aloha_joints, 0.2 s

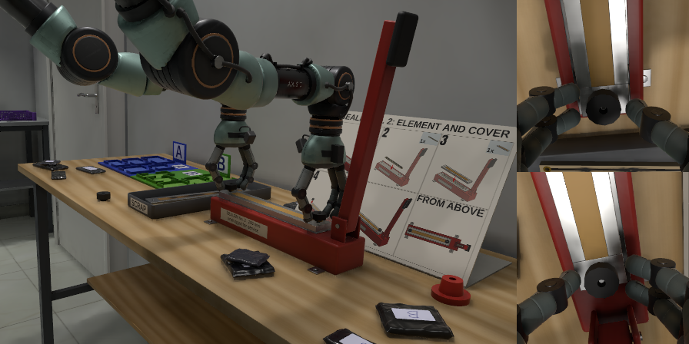R joints 41 -10 49 -8 -90 15, 618 -142 89, 0 0 -100, 99 -15 0, 36, tips 0 -27 146, 12 26 147, -12 26 147. L joints 42 -11 48 -8 -90 -1, 618 134 89, 0 0 -100, -99 15 0, 36, tips 0 27 145, 12 -26 146, -12 -26 146. Torso joints 821. Base. Camera -8 -686 324, 64 74 -19, 76 -65 4
[0.728, -0.187, 0.835, -0.136, -1.569, -0.026, 0.29, 0.000, 0.027, 0.145, 0.012, -0.026, 0.146, -0.012, -0.026, 0.146, 0.722, -0.174, 0.849, -0.132, -1.573, 0.266, 0.28, 0.000, -0.027, 0.146, 0.012, 0.026, 0.147, -0.012, 0.026, 0.147, 0.821, 0.000, 0.000, 0.000]

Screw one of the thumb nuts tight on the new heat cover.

[0.729, -0.187, 0.833, -0.135, -1.566, 0.459, 0.29, 0.000, 0.027, 0.145, 0.012, -0.026, 0.146, -0.012, -0.027, 0.146, 0.726, -0.173, 0.841, -0.129, -1.570, -0.223, 0.29, 0.000, -0.027, 0.146, 0.012, 0.026, 0.146, -0.012, 0.026, 0.146, 0.821, 0.000, 0.000, 0.000]
